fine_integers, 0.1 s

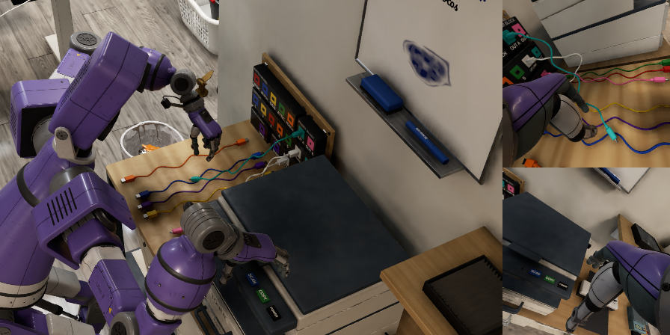R 340 -481 459, 0 0 -100, 100 0 0, 96, tips 15 -12 123, 21 106 124, 4 106 125, -13 107 122. L 488 208 104, -16 -11 -98, -56 83 -1, 15, tips 15 -25 124, 15 -68 125, 7 -43 74, -10 -40 66. Base. Camera -61 -1308 1675, 30 64 -71, 92 -38 4
34047,-48128,45891,-22198,-22207,-6,9600,1495,-1203,12307,2111,10564,12424,395,10632,12533,-1254,10667,12163,48809,20816,10372,8713,-28241,929,1523,1501,-2549,12429,1501,-6815,12538,653,-4329,7425,-991,-4025,6597,0,0,0

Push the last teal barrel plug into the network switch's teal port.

34050,-48139,45881,-22200,-22206,5,9600,1492,-1200,12307,2112,10562,12425,393,10631,12533,-1256,10666,12164,48789,20892,9782,8712,-28246,931,1486,1451,-2540,12429,1486,-6829,12530,574,-4401,7376,-990,-4025,6607,-7,0,1
